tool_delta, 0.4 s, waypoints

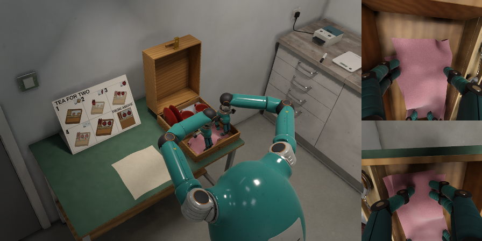R 299 1417 1367, 0 100 0, 60 0 -80, 26, tips 0 -22 145, 12 21 146, -12 21 147. L 182 1414 1266, -8 99 10, -59 -13 80, 84, tips 0 51 146, 12 -50 147, -12 -50 147. Base. Camera 1446, 4 70 71, 100 -5 0

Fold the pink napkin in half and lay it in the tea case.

R500500504501500500501i500501500m500500500 L508499502500500500501t500500500i500500500m500499500 B500500500
